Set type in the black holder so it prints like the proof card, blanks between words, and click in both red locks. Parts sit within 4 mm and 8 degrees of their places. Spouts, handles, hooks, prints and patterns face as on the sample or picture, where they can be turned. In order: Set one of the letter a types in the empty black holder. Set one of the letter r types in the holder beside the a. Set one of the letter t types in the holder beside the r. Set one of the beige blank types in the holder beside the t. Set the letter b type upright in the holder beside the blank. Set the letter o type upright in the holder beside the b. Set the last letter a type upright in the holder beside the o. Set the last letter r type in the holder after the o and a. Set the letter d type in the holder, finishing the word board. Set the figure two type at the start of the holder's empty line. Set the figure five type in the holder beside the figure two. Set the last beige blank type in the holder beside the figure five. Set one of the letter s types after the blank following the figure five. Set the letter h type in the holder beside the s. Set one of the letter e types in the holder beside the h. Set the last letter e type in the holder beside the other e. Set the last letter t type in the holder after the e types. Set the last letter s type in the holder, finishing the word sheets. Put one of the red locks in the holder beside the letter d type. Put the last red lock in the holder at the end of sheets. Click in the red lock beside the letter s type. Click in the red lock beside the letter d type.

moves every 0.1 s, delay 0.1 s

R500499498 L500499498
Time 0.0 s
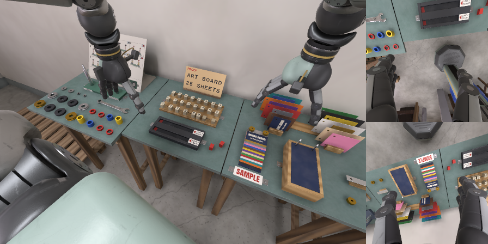C548 R571583333500600500418500558126t500425645i523574647m500574647r477574647e584502257 L455592351500600499581499442126t500576645i523426647m500426647r477426647e400502302 E536547

Ri500503499r500503499
Ri500511495r500511495
Ri500517491r500517491
Ri500519489r500519489
Ri500514491r500514491
Ri500512491r500512491
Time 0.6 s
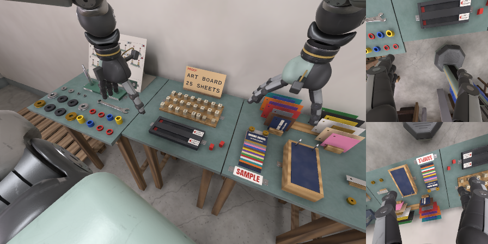C548 R571583333500600500419500558126t500425645i523593637m500574647r477593637e583502257 L455592351500600499581499442126t500576645i523426647m500426647r477426647e400502302 E536547

Ri500509493r500509493
hold
Ri500504497r500504497
B501502501
B503508504
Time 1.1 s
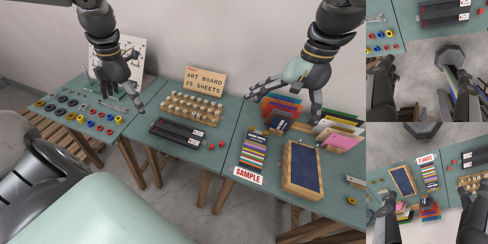C547 R571583333500600500419500558126t500424645i523602629m500574647r477602629e583502258 L455592351500600499581499442126t500576645i523426647m500426647r477426647e400502303 E536547

B506515507
B508523511
B511531515
B513538518
B515543520
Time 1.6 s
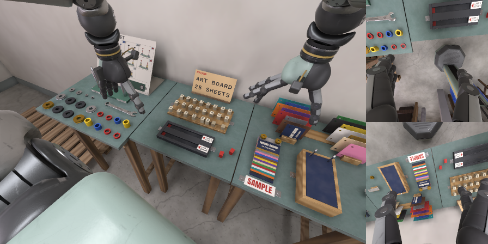C547 R571583334500600500419500558126t500424645i523603629m500574647r477603629e583502258 L455592352500600499581499442126t500576645i523426647m500426647r477426647e400502303 E536547

B517549524
B519553525
B520557528
B520560529
B521562530
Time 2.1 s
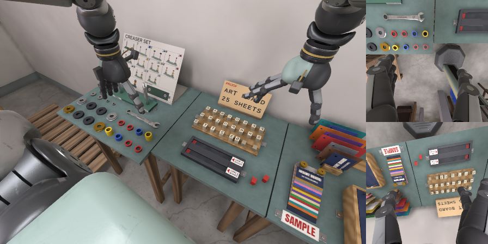C548 R571583333500600500419500558126t500424645i523603629m500574647r477603629e583502257 L455592351500600499581499442126t500576645i523426647m500426647r477426647e400502302 E536547

B522563530
B521563530
B521562530
B521560529
B519555527
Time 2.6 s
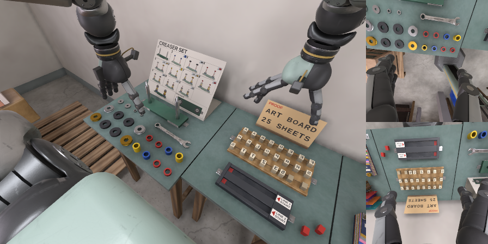C548 R571583333500600500419500558126t500424645i523603629m500574647r477603629e584502257 L455592351500600499581499442126t500576645i523426647m500426647r477426647e400502302 E536547

B518552525
B517548523
B515541520
B512536517
B510529514
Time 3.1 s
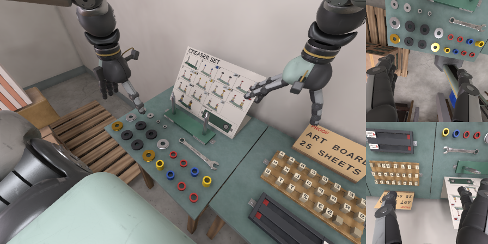C548 R571583333500600500419500558126t500424645i523603629m500574647r477603629e584502256 L455592351500600499581499442126t500576645i523426647m500426647r477426647e400501301 E536547

B508521510
B505513507
B502506503
hold
hold
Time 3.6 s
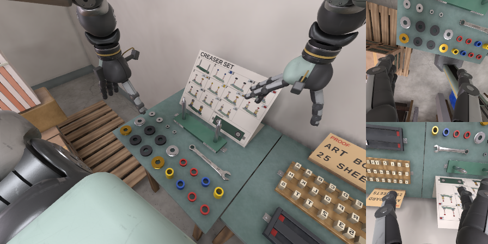C548 R572582333500600500419500558126t500424645i523603629m500574647r477603629e584502256 L455592351500600499581499442126t500576645i523426647m500426647r477426647e400501302 E536547

hold
hold
R499499500 L499500500
R500496499e499497501 L500495499e501496502
R501488497e499490501 L501487498e501489502
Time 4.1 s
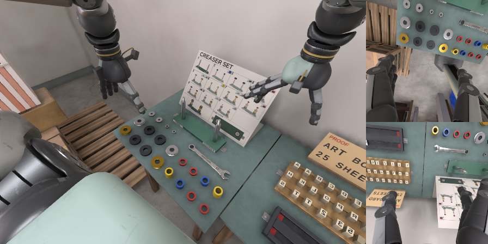C548 R571582333500600500418500558126t500424645i523603629m500574647r477603629e583502257 L455592351500600498581499442126t500576645i523426647m500426647r477426647e400502302 E536547

R501480497e499483501 L501479497e502481501
R501474497e497479502 L500475497e502477500
R500474498e496479502 L500475498e502477500
R499477499e497480502 L500477499e502479502
R500480499e498481502 L500479499e501480503
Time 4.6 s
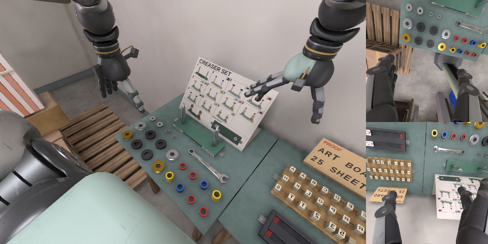C547 R571581333500600500419500558126t500424645i523603629m500574647r477603629e583501257 L455590351500600499581499442126t500576645i523426647m500426647r477426647e400501302 E536547

R501484499e501482503 L500483498e500481504
R501492498e502490503 L500492498e500489504
L501497498
hold
hold
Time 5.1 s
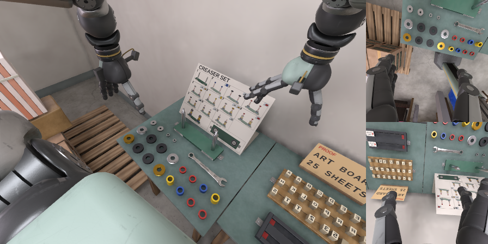C547 R571583333500600500419500558126t500424645i523603629m500574647r477603629e583502257 L455592351500600499581499442126t500576645i523426647m500426647r477426647e400502302 E536547

hold
hold
E487502
E462506
E428511
E396515
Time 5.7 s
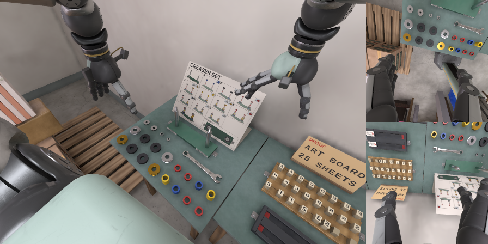C549 R557582341500600500412500547126t500424645i523603629m500574647r477603629e579501268 L439591344500600499588499453126t500576645i523426647m500426647r477426647e391501289 E528548

E371519
E360521
E362521
E380518
E409513
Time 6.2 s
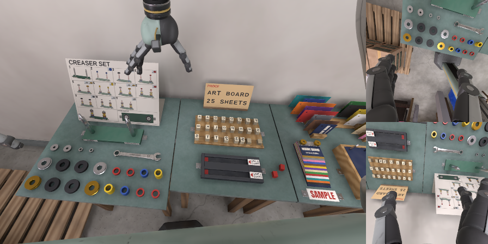C555 R470580351500600500402500479126t500424645i523603629m500574647r477603629e535499309 L379589277501600499598499521126t500576645i523426647m500426647r477426647e378499204 E488554

L501499499 E445508
hold
hold
hold
hold
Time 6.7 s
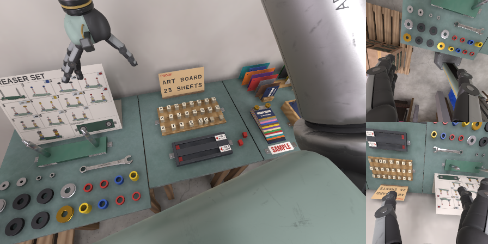C556 R448579343500600500408500460126t500424645i523603629m500574647r477603629e519499314 L372589253501600499592499539126t500576645i523426647m500426647r477426647e385498181 E477556

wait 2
R503501500500499500500t500502500m500499500
R504505501500497500500t500505500m500495500
R508513505500494501500t500508500m500492500
R511520509500490501500t500510500m500490500
R514527512500486501500t500510500m500489500
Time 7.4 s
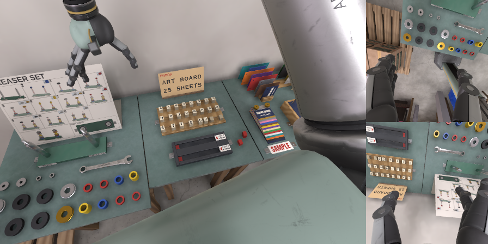C556 R450585346500600499412499452116t500432645i523603629m500566647r477603629e522500318 L372589253501600499592499539126t500576645i523426647m500426647r477426647e386498181 E477556

R516531513500484501500t500509500m500489500
R516531513499484501500t500507499m500489499
R516532513499484501500t500506499m500489499
R515531514500484501500t500506500m500489500
R516532514500484501500t500507500m500489500
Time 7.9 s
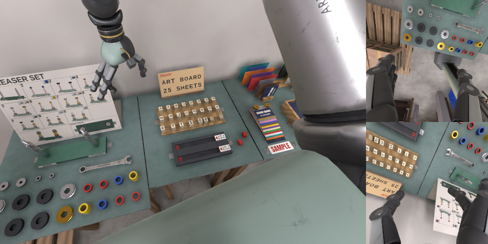C556 R458602353498600498431498428089t500443645i523603629m500549646r477603629e527507325 L372588253501600499592499539126t500576645i523426647m500426647r477426647e385498181 E477556

R516532513499484501500t500508500m500489500
R516532513499483500500t500509500m500488500e505524515
R516532514500483500500t500509500m500488500e505527516
R515532514500484501500t500509500m500489500e506526514
R516532514499484501500t500509500m500495500e506528514
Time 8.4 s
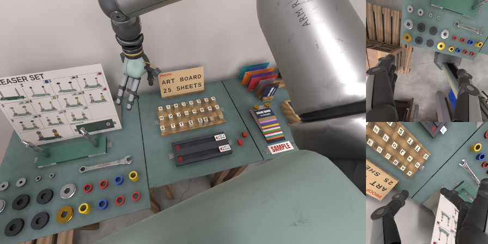C556 R465620361498600496456496410062t500453645i523603629m500533647r477603629e531519333 L372588253501600499592499539126t500576645i523426647m500426647r477426647e385498181 E477556

R517533513499484500500t500509500m500496500e505530513
R516531514500484500500t500509500e503527510
R515531513500484500500t500510500e502526508
R515532513499484501500t500503499m500494499e500526507
R515531513499484501500t500514497i500496503m500477493r500496503e499527506
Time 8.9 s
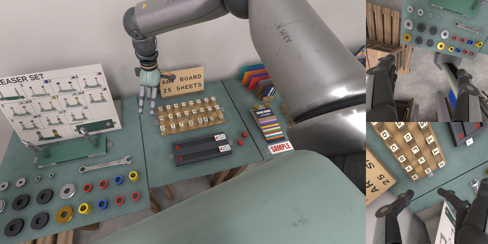C556 R473638369499600494486494401046t500465645i523603629m500529646r477603629e533534338 L372588253501600499592499539126t500576645i523426647m500426647r477426647e385498181 E477556

R516531514500484500500t500502500i500500499m500501500r500500499e501531506
R516532514500484500500t500501500i500501499m500504501r500501499e498531504
R515531513499484500500t500500501m500512503e495528502
R514529512499485500500e494529500
R511523509500488500500t500501500e496527501
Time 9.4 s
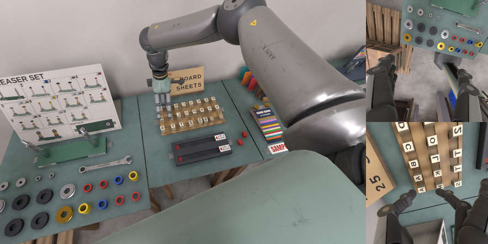C556 R480656377501600492515492401041t500469645i523603629m500527646r477603629e533549340 L372588253501600499592499539126t500576645i523426647m500426647r477426647e385498180 E477556

R509517506500491500500e495518500
R506510504500495500500
R503504502500497500500
hold
hold
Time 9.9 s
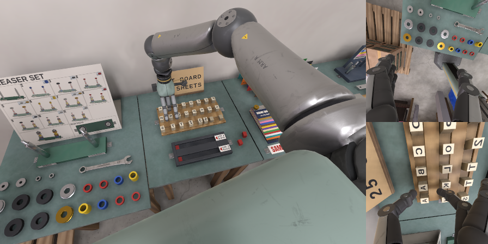C556 R483661379502600492525492403041t500469645i523603629m500528646r477603629e532554340 L372588253501600499592499539126t500576645i523426647m500426647r477426647e385498180 E477556

hold
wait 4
R503499498
hold
hold
hold
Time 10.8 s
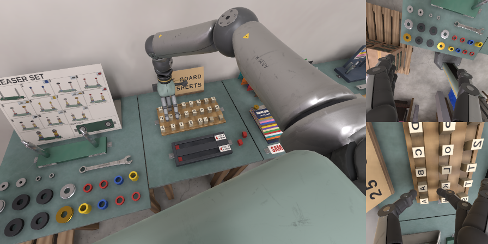C556 R483661379502600492524492403041t500469645i523603629m500528646r477603629e532554340 L372588253501600499592499539126t500576645i523426647m500426647r477426647e385498180 E477556

R502503501t500503500m500498500
R502508502t500505500m500496500
R502511502
R502511502t500505500m500496500
R501508501501501501500t500505500m500496500e498513499
R501506499m500496500e500512500
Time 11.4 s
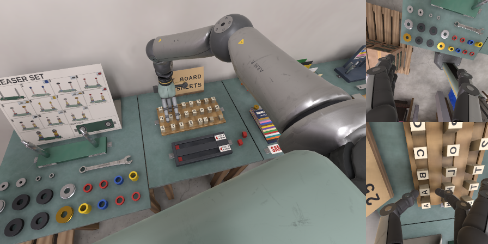C556 R483666380502600492524492403032t500474645i523603629m500524646r477603629e531559340 L372588253501600499592499539126t500576645i523426647m500426647r477426647e385498180 E477556

R502502499500500500500t500504500m500496500
R502500499t500504500m500496500
Rt500504500m500496500
Rt500504500m500496500
R501495499t500504500m500496500
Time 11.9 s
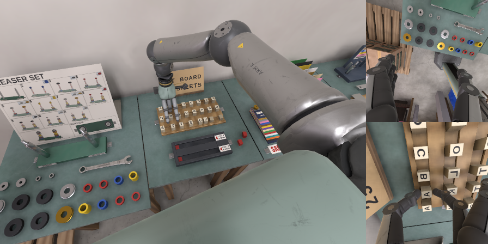C556 R483667380502600492524492403021t500480645i523603629m500518646r477603629e531560340 L372588253501600499592499539126t500576645i523426647m500426647r477426647e385498180 E477556

R502490499t500499500m500499500
R502484499t500503499i500498501m500495498r500498501
R503481498t500507497i500494505m500488495r500494505
R506483495t500511496i500494505m500484494r500494505
R512488490i500494505m500486495r500494505
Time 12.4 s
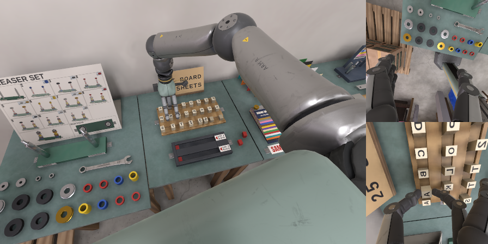C556 R484660380502600492524492403018t500481645i523600631m500516646r477600631e535554341 L372588253501600499592499539126t500576645i523426647m500426647r477426647e385498180 E477556

R523493481i500494505r500494505
R534497473i500493505r500493505
R540499468i500493504r500493504
R542500464i500493504r500493504
R543500462i500493504r500493504
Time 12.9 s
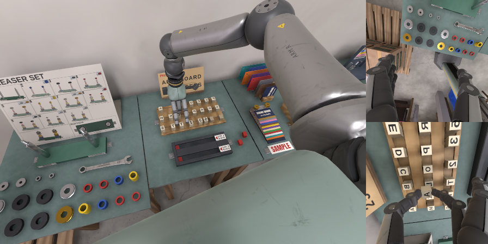C556 R499658367502600493524492403017t500481644i523590638m500516646r477590638e560550343 L372588253501600499592499539126t500576645i523426647m500426647r477426647e385498180 E477556

R542500463i500494504r500494504e544495494
R542500464t500510496i500494503r500494503
R542500463i500494503r500494503
R541500465i500494503r500494503
R539500467
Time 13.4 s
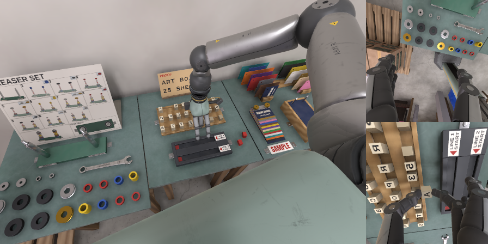C556 R519659349502600493524492403017t500481644i523582643m500516646r477582643e580549340 L372589253501600499592499539126t500576645i523426647m500426647r477426647e385498181 E477556

R532500473
R523500480
R514500487
R507500493e503497498
Re500498500
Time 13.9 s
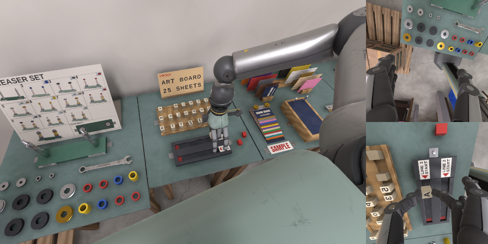C556 R534659337502600492524492403017t500481644i523578645m500516646r477578645e596549333 L372589253501600499592499539126t500576645i523426647m500426647r477426647e385498181 E477556

hold
hold
hold
hold
hold
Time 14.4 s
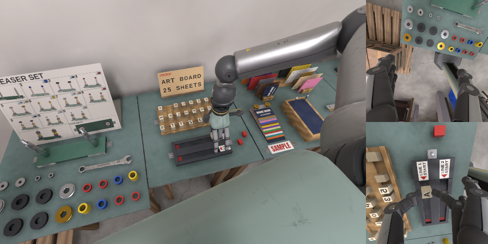C556 R535658336502600492524492403017t500481644i523578645m500516646r477578645e596548333 L372588253501600499592499539126t500576645i523426647m500426647r477426647e385498181 E477556

hold
hold
R500500499
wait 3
R501505500
R500510501
R500512500
R500510500
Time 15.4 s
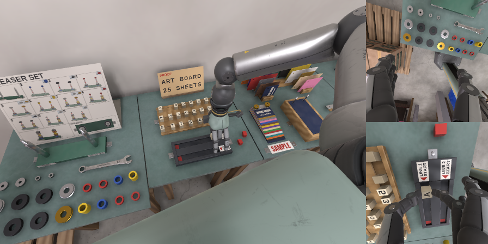C556 R534661337502600492524492403017t500481644i523578645m500516646r477578645e595550334 L372588253501600499592499539126t500576645i523426647m500426647r477426647e385498181 E477556

R501510499e499511501
R501508499e501511499
R502505499e500506500
R503504500e499504500
hold
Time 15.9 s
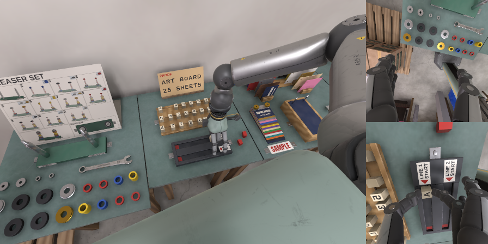C556 R535666337502600492524492403017t500481644i523578645m500516646r477578645e595555334 L372588253501600499592499539126t500576645i523426647m500426647r477426647e385498181 E477556

hold
hold
hold
Rt500507498m500490497
R502500499t500503499m500496499
Rt500499500m500501500
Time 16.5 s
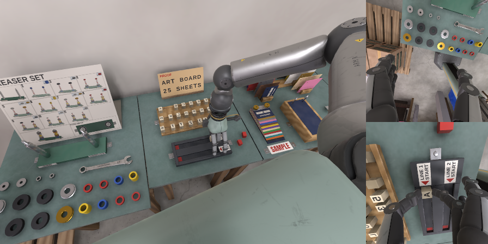C556 R535667337502600492524492403017t500481644i523578645m500516646r477578645e595556334 L372589253501600499592499539126t500576645i523426647m500426647r477426647e385499181 E477556

hold
Rt500499500m500501500
Rt500499500m500501500
R501497499t500497500m500503500
R501493499t500492500i500508496m500507500r500508496
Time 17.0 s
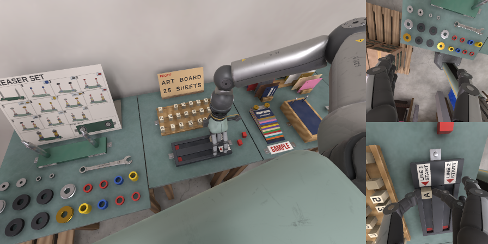C556 R535667337502600492524492403022t500479645i523578645m500518646r477578645e595555333 L372589253501600499592499539126t500576645i523426647m500426647r477426647e385499181 E477556

R500489499t500489500i500514492m500510500r500514492
R500487500t500492500i500514492r500514492
R499489505i500513491r500513491
R497492512i500511492r500511492
R494495525i500509494r500509494
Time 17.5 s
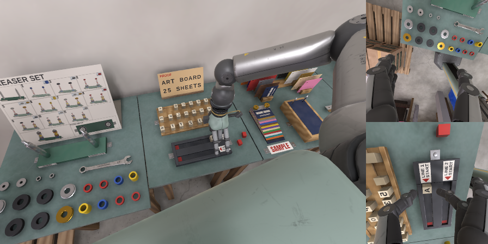C556 R534661340502600492524492403040t500469645i523595635m500528646r477595635e596553333 L372589253501600499592499539126t500576645i523426647m500426647r477426647e384499181 E477556

R491498537i500507495r500507495
R489500544i500504497r500504497
R488500547m500501500e471498511
R488499545e470496512
R489499543
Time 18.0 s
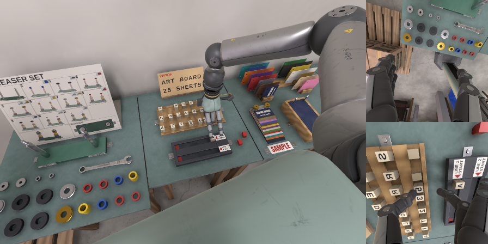C556 R528660363502600492524491403041t500469645i523602629m500529646r477602629e583551338 L372588253501600499592499539126t500576645i523426647m500426647r477426647e385498181 E477556

R491499536
R494500526
R497499515
R499500507
hold
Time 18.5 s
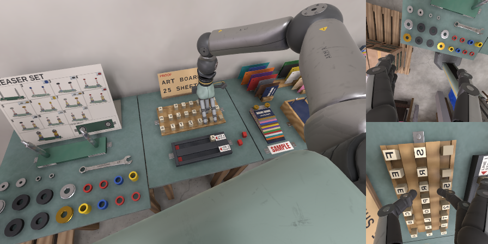C556 R525661376502600492524492403042t500469645i523602629m500529646r477602629e574552341 L372589253501600499592499539126t500576645i523426647m500426647r477426647e385498180 E477556

hold
R501499499
hold
hold
R501504499t500503500m500498500
R501509500t500504500m500496500
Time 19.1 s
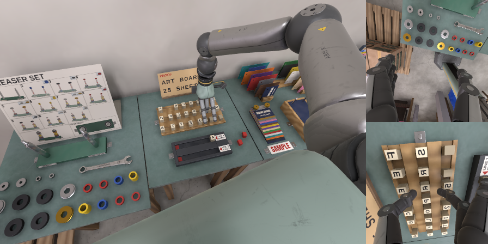C556 R525662376502600492524492403041t500469645i523602629m500529646r477602629e574553341 L372589253501600499592499539126t500576645i523426647m500426647r477426647e385498181 E477556

R500512500t500504500
R500512500t500504500m500496500
R500509499t500504500m500496500
R501505499t500504501m500496501
Rt500504501
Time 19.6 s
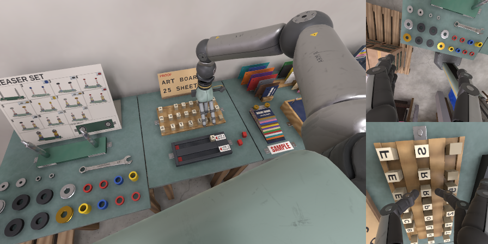C556 R525667376502600492524492403030t500475645i523602629m500523646r477602629e573556341 L372589253501600499592499539126t500576645i523426647m500426647r477426647e385498180 E477556

R501500499t500504500m500496500
Rt500506500m500495500
Rt500506500m500495500
R501495499t500506500m500495500
R501490499t500501500m500495500
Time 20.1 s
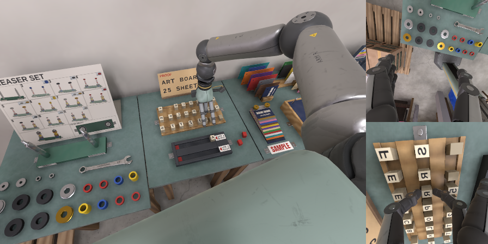C556 R525667376502600492524492403019t500481645i523602629m500518647r477602629e573556341 L372589253501600499592499539126t500576645i523426647m500426647r477426647e385498180 E477556

R501485499t500504499m500494498
R500481498t500507497i500497503m500488495r500497503
R501483493t500512495i500493506m500484493r500493506
R502487486
R504494473t500512496i500493505m500484494r500493505
